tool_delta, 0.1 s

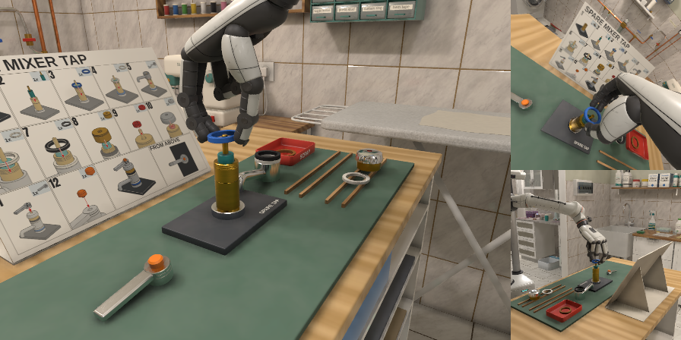R -49 138 540, 2 100 0, -84 2 54, 40, tips 22 36 176, 34 97 178, 9 96 178, -14 58 86, -30 57 78. Camera 296, -1 35 94, 100 2 0

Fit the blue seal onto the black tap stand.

R500500524499501500485t500502500i500499500m500498500r500500500l500500500
